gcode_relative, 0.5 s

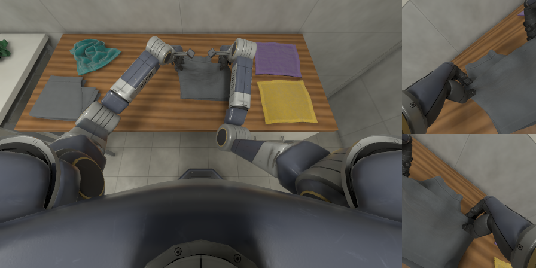R 664 -101 927, 13 9 -99, 99 8 14, 4, tips 15 32 124, 22 51 126, 4 52 126, -13 49 122, -28 49 109. L 663 98 926, 12 -9 -99, -99 9 -13, 4, tips 16 -33 125, 21 -52 126, 3 -52 125, -13 -49 122, -28 -49 109. Base. Head 0 69. Camera 91 1 1464, 36 0 -93, 0 -100 0

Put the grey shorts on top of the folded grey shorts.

T1 G91 G1 X-0.4 Y-0.6 Z5.4 A0.0 B0.0 C0.0 S0.0
T2 G91 G1 X0.5 Y-0.7 Z5.9 A-0.4 B-0.7 C0.1 S0.0
